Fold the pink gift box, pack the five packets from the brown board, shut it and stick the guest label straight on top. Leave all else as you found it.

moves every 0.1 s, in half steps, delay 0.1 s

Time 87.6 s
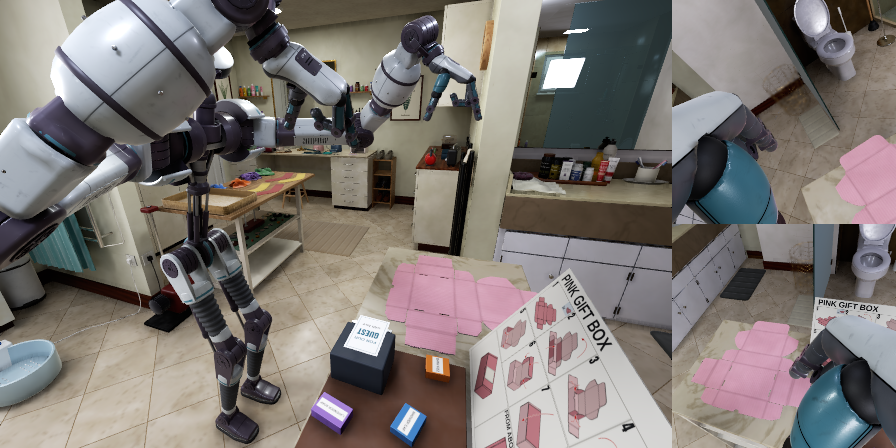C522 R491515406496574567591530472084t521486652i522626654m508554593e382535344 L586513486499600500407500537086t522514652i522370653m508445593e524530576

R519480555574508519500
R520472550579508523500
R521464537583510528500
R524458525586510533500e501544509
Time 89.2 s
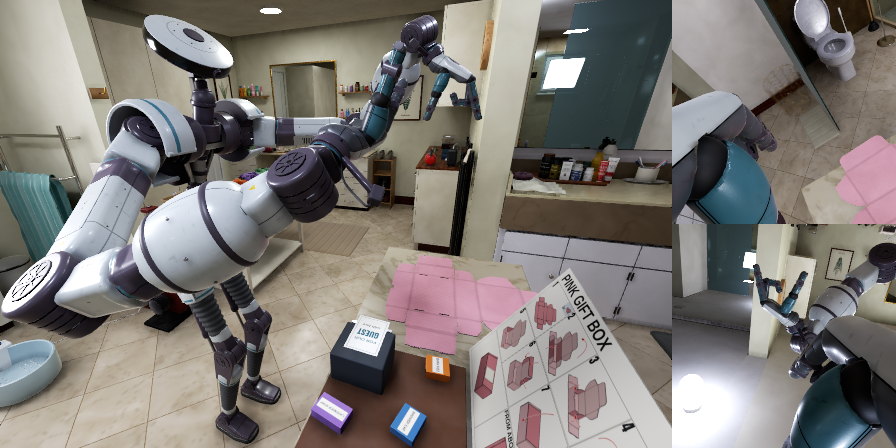C522 R526493383554416505522520596084t521486652i522625654m508554593e384574355 L586513486499600500407500537086t522514652i522370653m508445593e523530576

R598614430619478564500
R597632457619474564500
R592646485620472561500
R585658514617470560500
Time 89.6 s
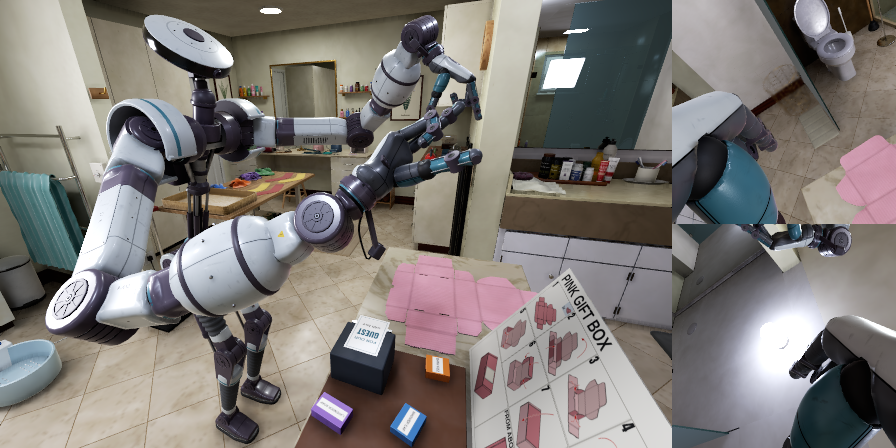C522 R549521366588471463515443581084t521486652i522625654m508554593e391589365 L586513486499600500407499537086t522514652i522370653m508445593e523530576

R576664543614468560500
R564658568610466558500
R551654589606466558500e536552555
R538642600601468559500e537550557
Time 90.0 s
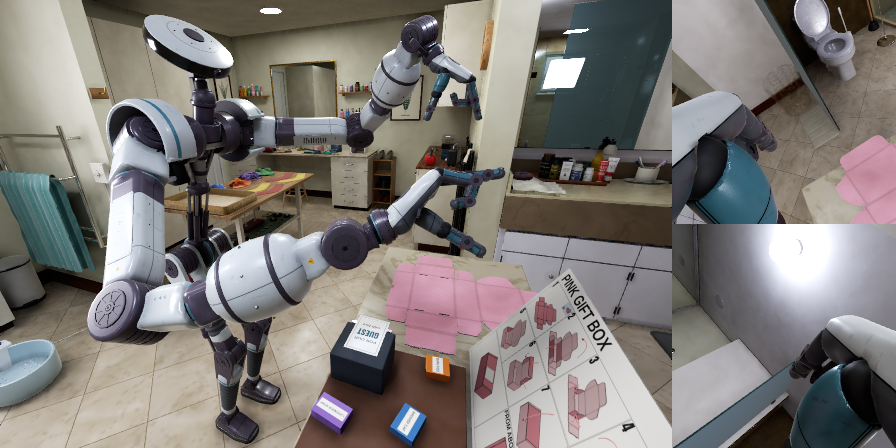C522 R563551373595526481531410532084t521486652i522625654m508554593e396596371 L586514486499600500407499537086t522514652i522370653m508445593e523530576

R528628607593468557500e536542553
R520612600583472557500
R515600589573476557500
R514588573562480555500
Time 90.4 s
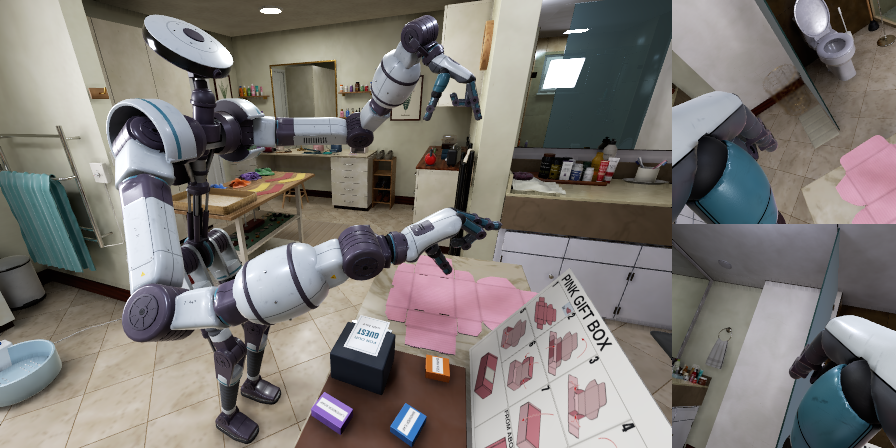C522 R568579395576558529564424485084t521486652i522625654m508554593e404604382 L586514486499600500407499537086t522514652i522370653m508445593e523530576

R513578554554484553500
R513568533542488551500
R512560514532492551500
R512554499526494548500
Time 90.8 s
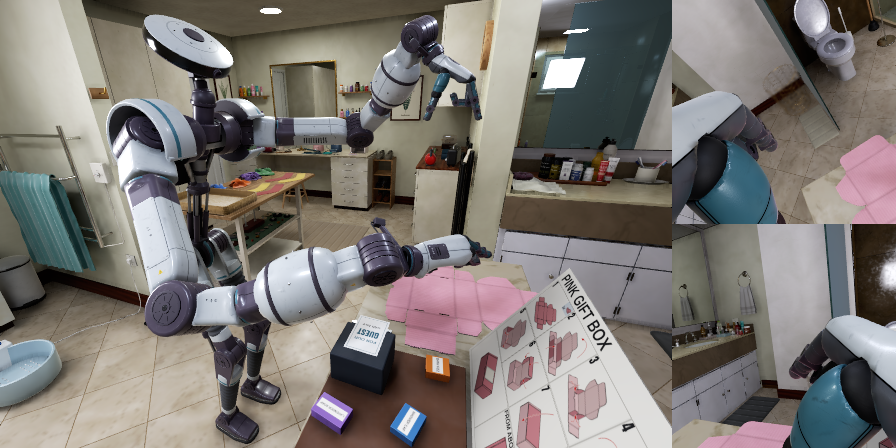C522 R570597409545563563589466470084t521486652i522625654m508554593e414603386 L586514486499600500407499537086t522514652i522370653m508445593e523530576

R511546488519496545500e547470501
R507540478515500543500
R505532475513502540500
R501526477511502536500
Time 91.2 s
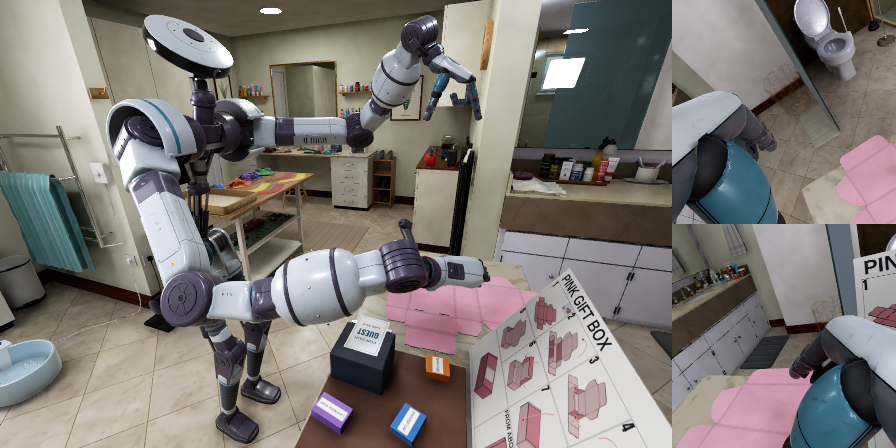C522 R570607407524564573595500469084t521486652i522625654m508554593e423597386 L586514486499600500407499537086t522514652i522370653m508445593e524530576

R501520480509502530500
R498516482507502527500
R496512483507502524500
R497508485505502521500
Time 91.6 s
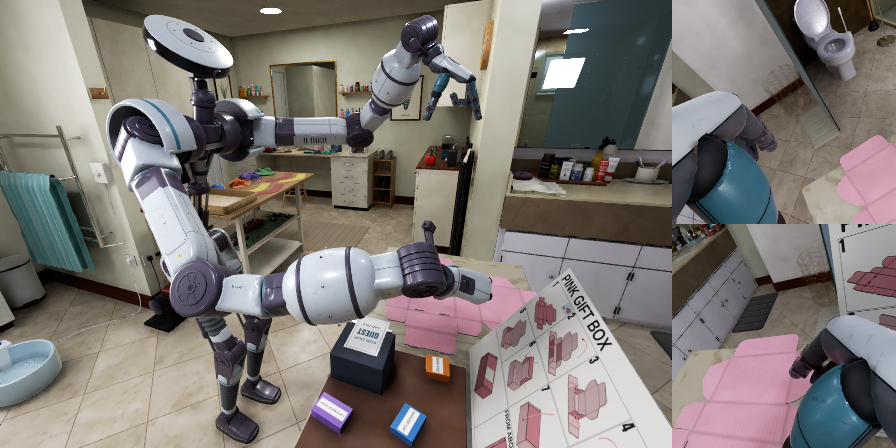C522 R570610404513562577593519469084t521486652i522625654m508554593e427592386 L586514486499600500407499537086t522514652i522370653m508445593e523530576

R496508488504502517500
R496506491502502513500
R495504493501500509500
R499500496501500504500
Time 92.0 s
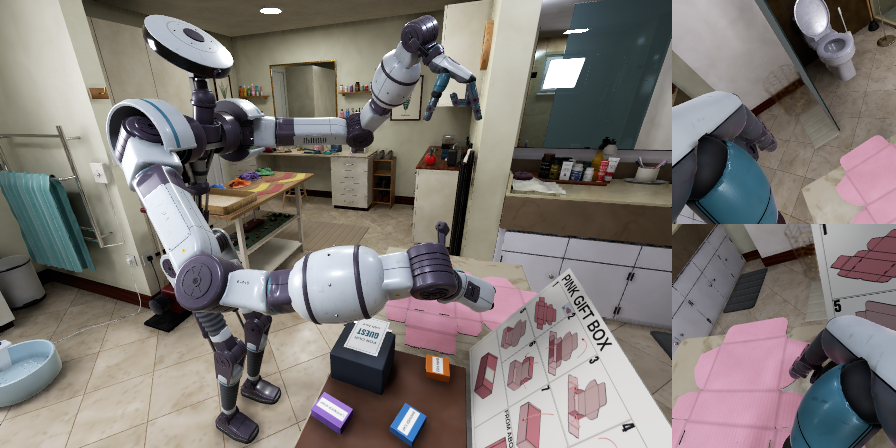C522 R569612401506561579589532469084t521486652i522625654m508554593e430589385 L586514486499600500407499537086t522514652i522370653m508445593e523530576

hold
hold
hold
R500508500t500502501i500498501 L509546503491498508500t500498501i500502501
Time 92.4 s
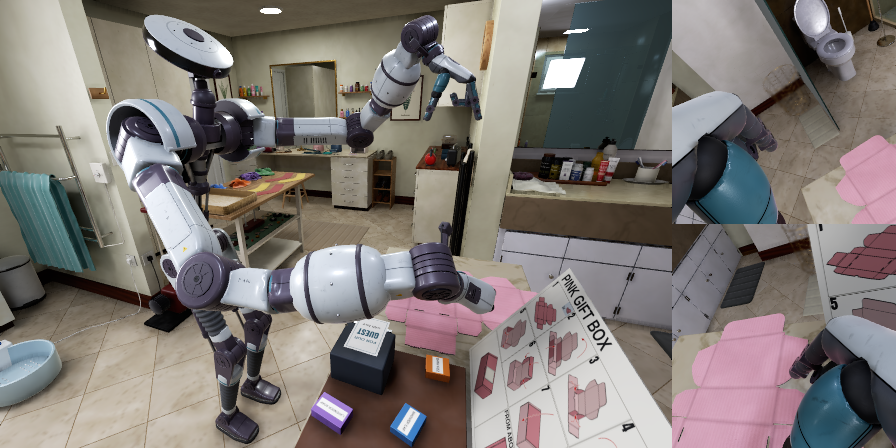C522 R569612401505560580589534469084t521486652i522625654m508554593e431588385 L586514486499600500407499537086t522514652i522370653m508445593e523530576

R502516499t500505501i500494500 L517592508483496514500t500495501i500505501
R503524501t500508501i500491500 L525628512479494519500t500492501i500508501
R506520501t500510501i500491500 L528622512478494520500t500490501i500509501
R504516499500500500500t500511501i500491500 L525618512478494520500t500489501i500509501
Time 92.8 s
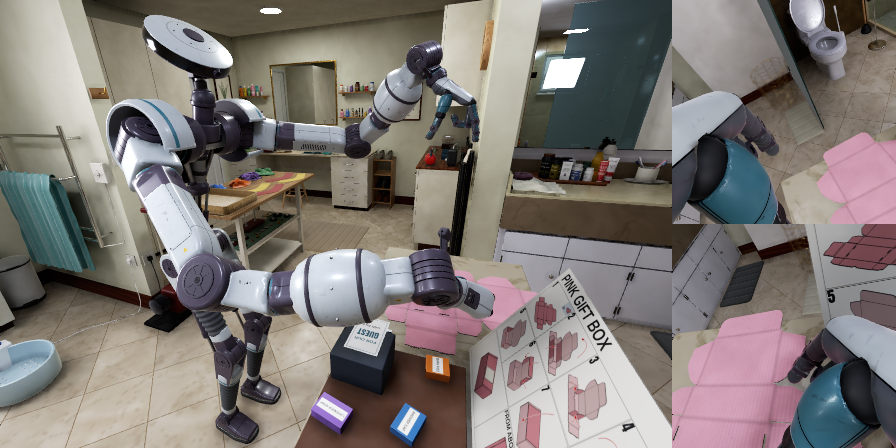C522 R569615401505560580589534469073t522492653i522617655m508554593e431589386 L589531487490599489406494535076t522508653i522378654m508445593e522541580

R501522497i500490500 L521622510476494519500i500510500e475580534
R502520499t500505499i500490500 L518622509478494518500i500510500
R502520499t500507499i500490500 L522620511478492518500t499498498i499510500
R503522501t500509500i500490500 L522622511478494520500t499495499i499510500
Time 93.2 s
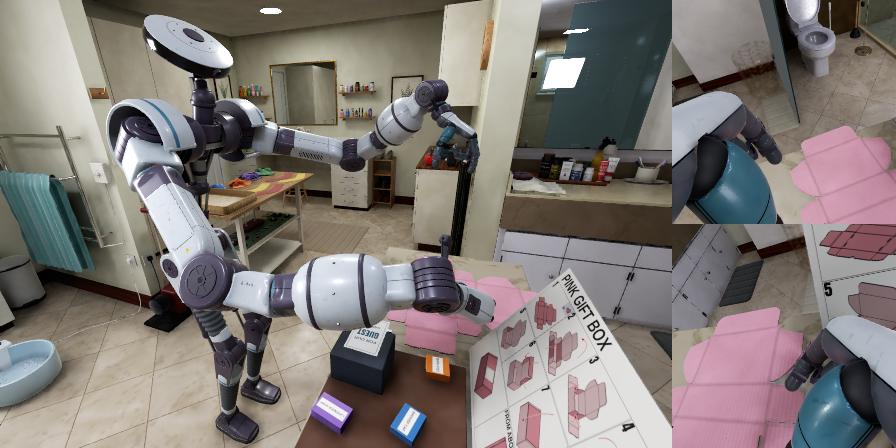C522 R569619400505560580589534469054t522504654i522603655m508554593e432590387 L593558488477593472406486532059t522498654i522393655m508445593e516561587

R502524499t500510500i500489500 L524624510478494520500t500491500i500511500
R502520499t500511500i500489500 L523622509476494519500t500490500i500511500
R502520499t500510500i501489500 L521622510478492518500t500489500i501510500
R500522500t499510500i500495500 L520624511478492518500t500490500i501511500
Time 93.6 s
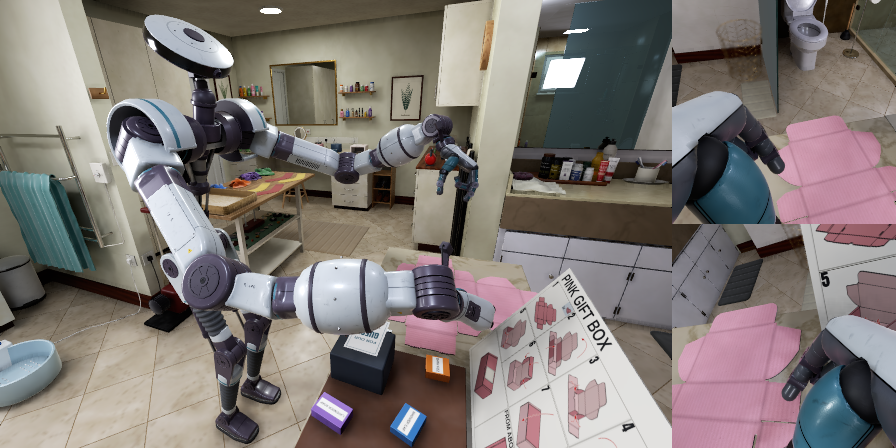C522 R570623400505560580589534469036t522516654i522591655m508554593e432590388 L597579489467585459407479531043t521488653i521405655m508445593e511572589

R500522500t500510500i501495500 L520622508478494518500t500490500i501511500e471556500
R500520500t500510500 L520622508476494519500t500490500i500505500
R500520500t500500499i500498500 L520624508479494519500t500490500i500504500
R500520500t501506498i501491498m500500498 L520626508479492519500t500498500i500501500
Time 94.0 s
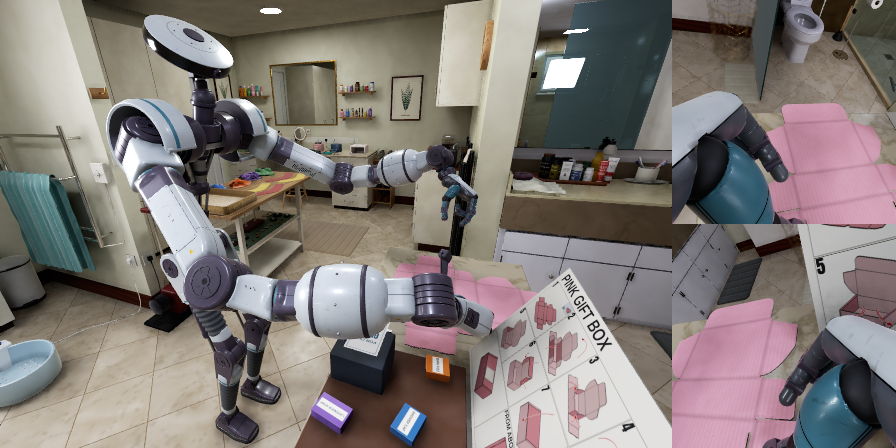C522 R570627400505560580589534469022t521528654i523585655m508554593e432592389 L600603491458572445409472531025t521475653i523415655m508445593e506583588

R500522500t500501500i500499500m500500501 L519622506481494515500t501495499i501509499m500500499
R500522500t500503500m500500501 L513622505485496510500t500499500i500501500m500500501
R500520500t500502501m500500501 L507614503492496506500t500496500m500500501
Rt500504499i500496499 L503576501t500494499i500503499m500500499
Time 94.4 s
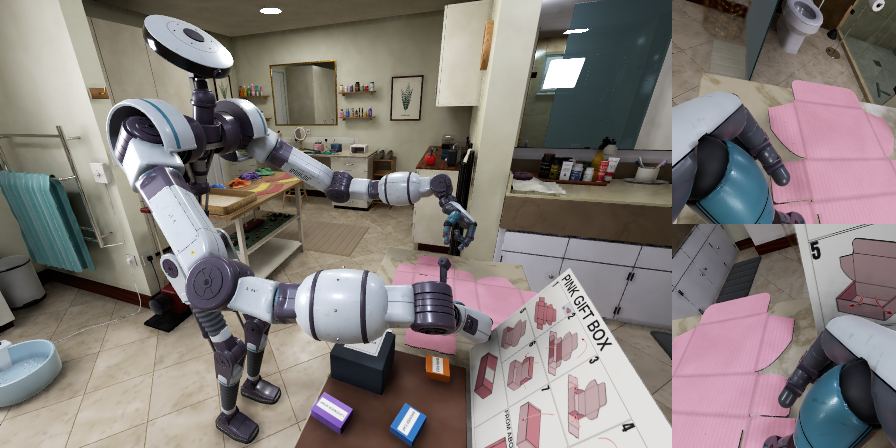C522 R570632400505560580589534469019t522529653i523583655m508554593e432593390 L603627492453561436412466532018t521471653i523419655m508446593e502592582

R500504500t501513498i502486497m500500496 Lt501486497i502513497m500501496
Rt499501500i499501500m500501500 Lt500499500i500498500m500501500
Rt500504500i500499500m500500499 Lm500500502
Rt499495501i498508501m500500502
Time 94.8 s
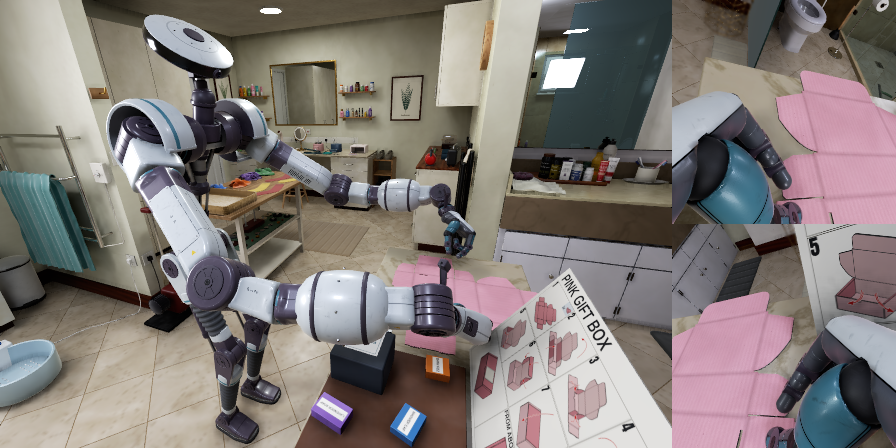C522 R570633400505560580589534469011t522536652i523578654m509555592e433593391 L603633492454560435411466531012t522465653i523420654m508446592e500594580

Ri499505501
hold
R502500499
hold
L502500499
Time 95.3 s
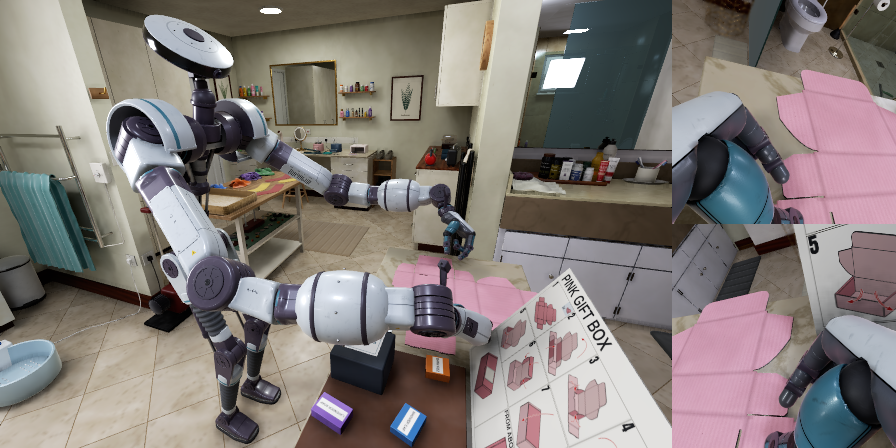C522 R570633400505560580589534469016t521533653i523583655m509554593e433593391 L604633492454560435411466531016t521467653i523417654m508446593e500594580

L502500499
hold
R499500498
R502512496 L501512502
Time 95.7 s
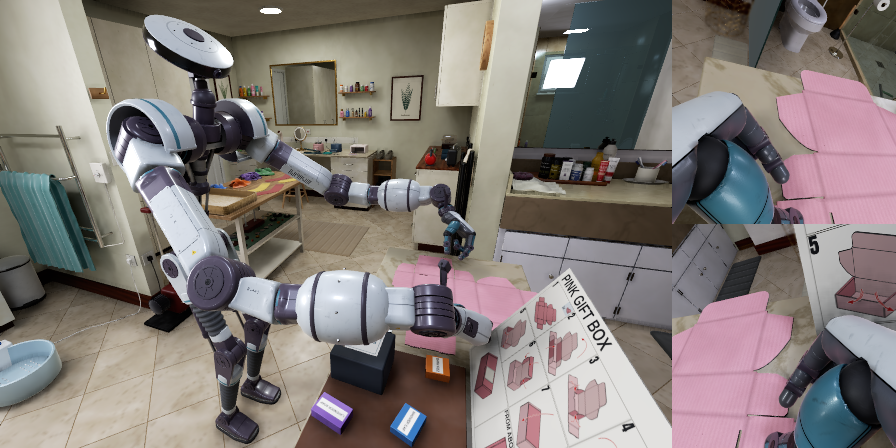C522 R570633400505560580589534469016t521533653i523583655m509554593e433593391 L604633491454560435411466531016t521467653i523417654m508446593e500594580

R508534490 L506534501
R509548492 L507548500
R507542495 L506544498
R496524501 L497526499
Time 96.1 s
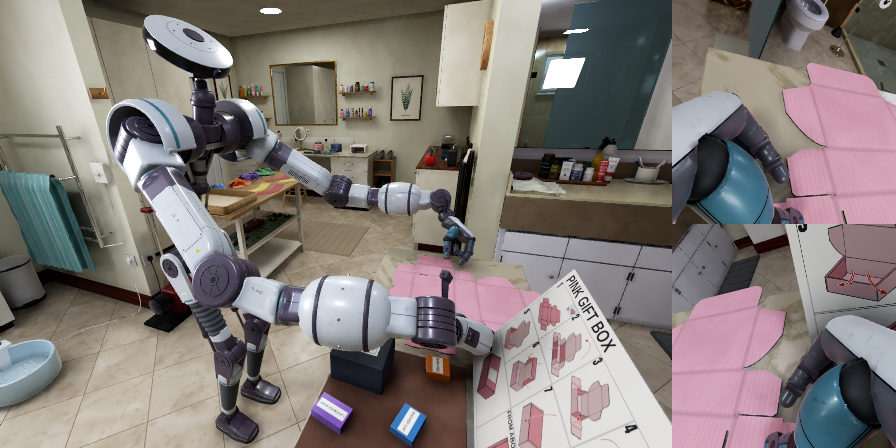C522 R571640399505560580589534469016t521533653i523583655m509554593e435593394 L605641492454560435411466531016t521467653i523417654m508446593e500595577

R482508505498502501500 L486512505
R465500509 L475504510500502500500
R455498516 L465502512e480516538
R442500521500502500500 L455502516
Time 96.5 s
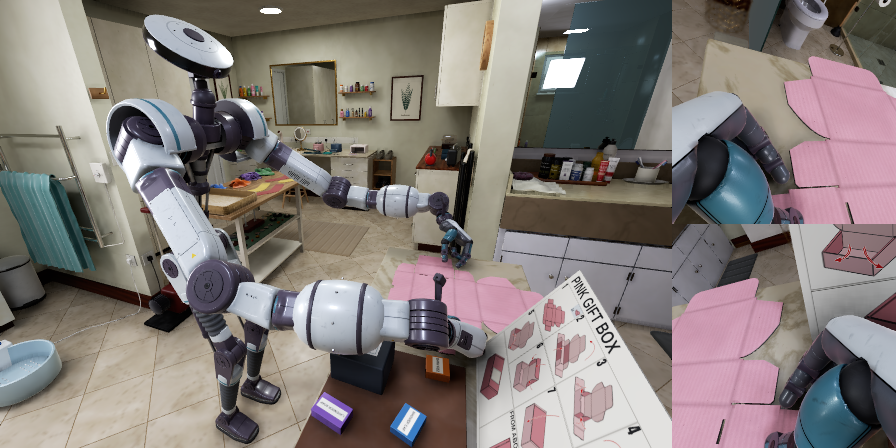C522 R567641400505561579588534468016t521533653i523583655m509554593e431596392 L602642493454560435411466532015t521467653i523418654m508446593e499597579

R429500527502504499500e409538470 L446502520500502500500i499499500
R415500532503504501500e398538468 L435502525500504500500
R411500532503504501500 L426502527501506502500i499498501
R411500532503504501500 L423504529499506503500
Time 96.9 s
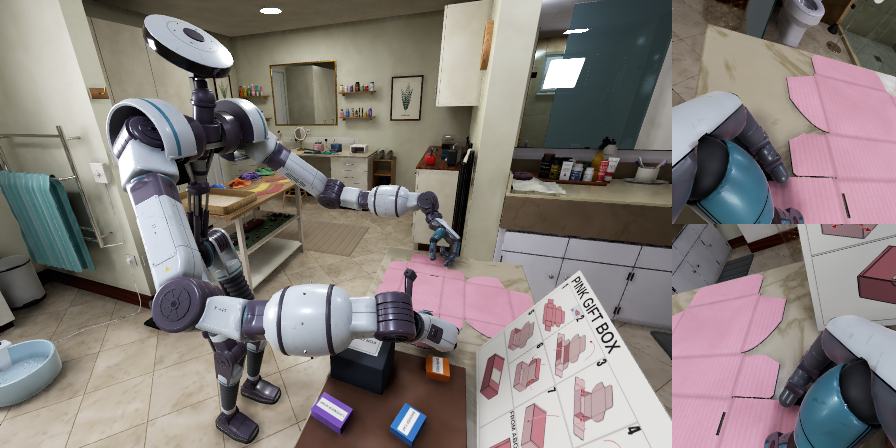C522 R552641405508561579587534465016t521533653i523584655m509555593e414603387 L591642497453561436412467533016t521467653i523417654m508446593e492601590

R412498531503504501500 L423504529499506503500i499499501
R413500533 L423506529499506503500i499500500
R415502532501502502500 L423506529499506503500
R422504527501504502500 L428506526501506502500
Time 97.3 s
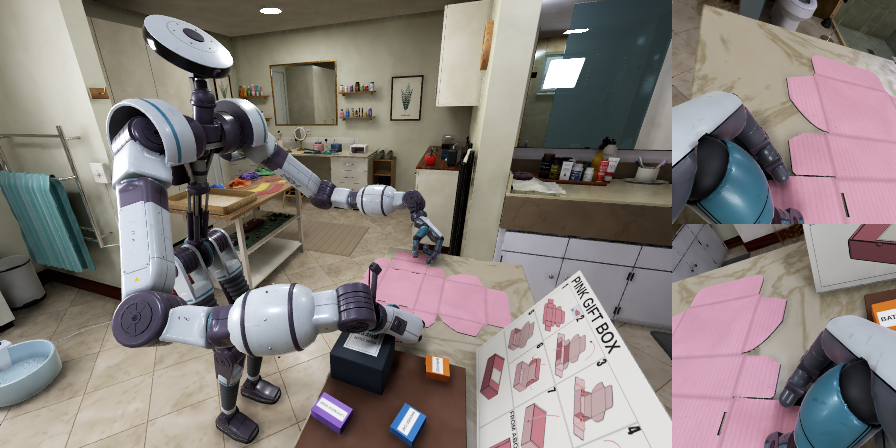C522 R534639413509562578587534463016t521533653i523584655m509554593e392608381 L574642503451561437413467536016t521467653i523416655m508446593e480607605

R428514523 L437506521501506502500
R441514514509508496500 L445504516502506503500
R450512512 L455504512
R462512512511512495500 L468504507499504503500
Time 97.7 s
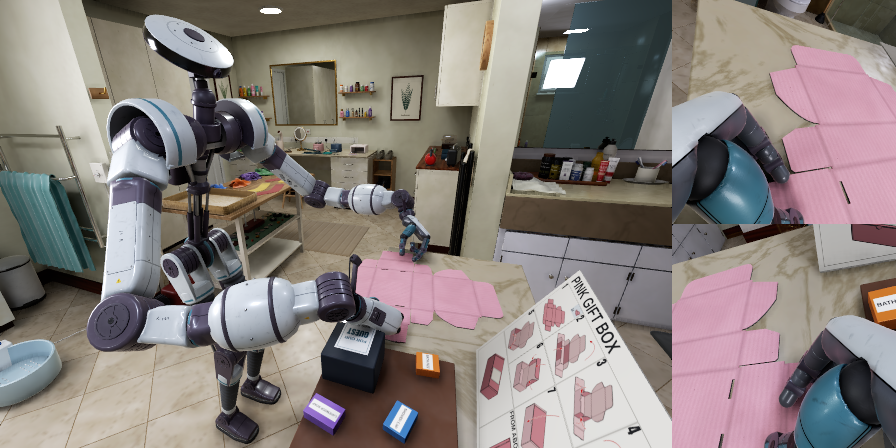C522 R524640416506564576586535464016t521533653i523583655m509554593e384608379 L565642507449561439414467538016t521468653i523417655m508446593e474608612

L483506504
hold
L496504498i498499499
R492514503
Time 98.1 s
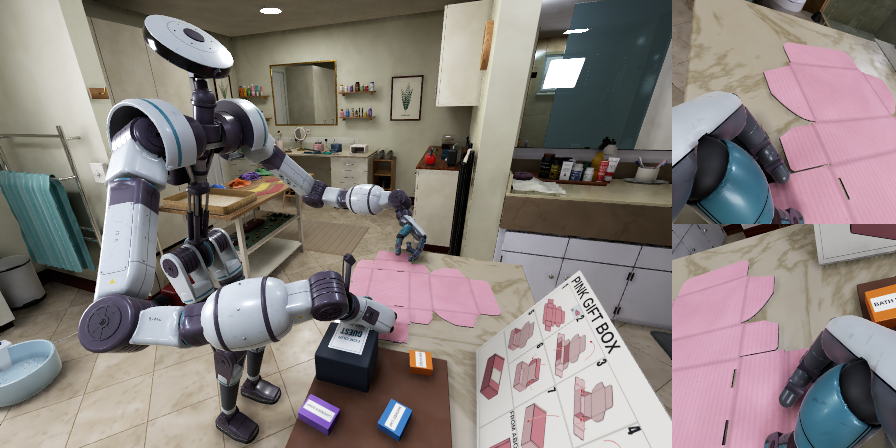C522 R520639417505564576586536464016t521533653i523583655m509554593e380608378 L562642507449560439414467539016t521468653i523417655m508446593e472608614

R495510503 L494504499504500502500i498499500
R503490505 L497500499504492502500
R516470506507512493500 L499496498501486502500
R534462501497502495500 L500494500501482502500
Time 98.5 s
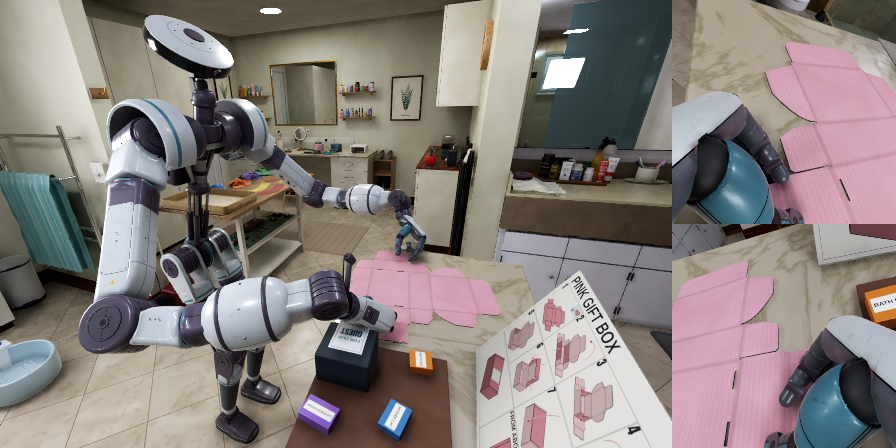C522 R521637417507563577586536463016t521533653i523583655m509554593e381609378 L562642507451560437413466535015t521468653i523418654m508446593e471609615

R550470492486490500500 L502492499500482500500
R557486485477482506500 L509496499500484500500i499500500
R556498483475480510500 L511502498500488500500i500501500
R554496483472478509500 L511500498500490500500
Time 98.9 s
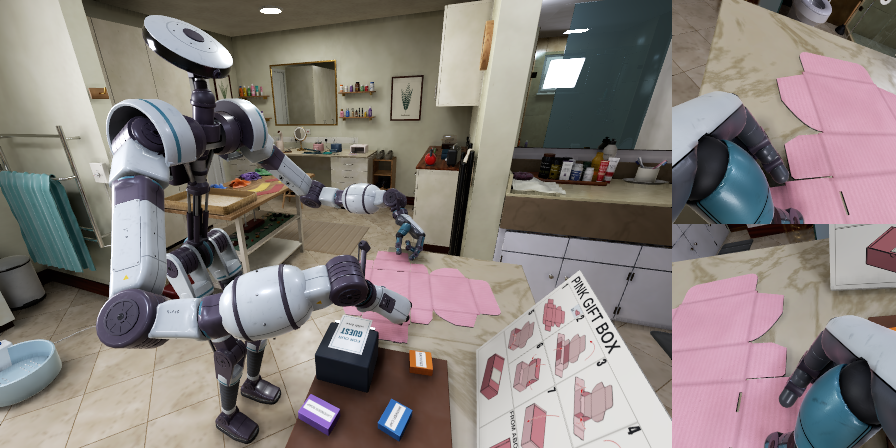C522 R530634416499571570588534467016t521533653i523583655m509554593e391605378 L563640507458560432410466526016t521468653i523416655m508446593e469609617

R551496482472478509500 L509500499
R549498483471478510500 L509502499
R549504486472478509500 L511504498500498500500
R540520492480484506500 L511508498
